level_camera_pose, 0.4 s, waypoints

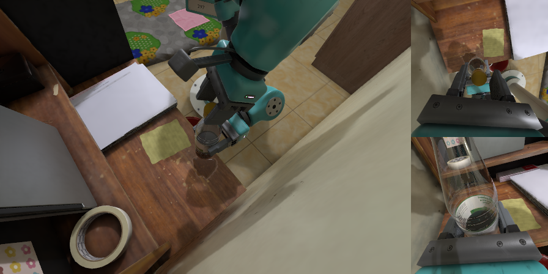R 24 429 194, -83 16 -53, -54 1 84, 59. L 27 286 198, -39 91 -12, -27 1 96, 46. Camera 1280, 5 90 43, 100 -6 0
R506607299417516447446501584059 L507571299461591488473501596046

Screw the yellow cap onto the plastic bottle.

R506607299417516447446501584054 L507572299488599496472501596046
